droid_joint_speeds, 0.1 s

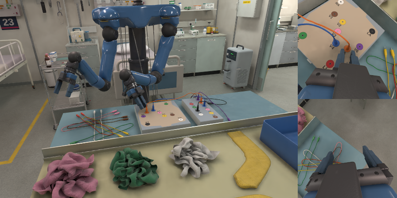R joints 42 15 131 0 -110 0, 430 -531 187, 45 -40 -80, -67 -74 0, 94. L joints -50 24 91 -42 -107 70, 509 -72 78, 52 38 -77, 59 -81 0, 21. Torso joints 656. Base. Camera 1576 -230 630, -89 16 -42, 19 98 -3

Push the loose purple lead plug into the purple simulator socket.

[-0.01, 0.00, 0.00, -0.01, 0.00, 0.00, 0.00, 0.27, 0.19, 0.29, 0.18, -0.28, -0.05, 0.78, 0.000, 0.000, 0.000, 0.00]
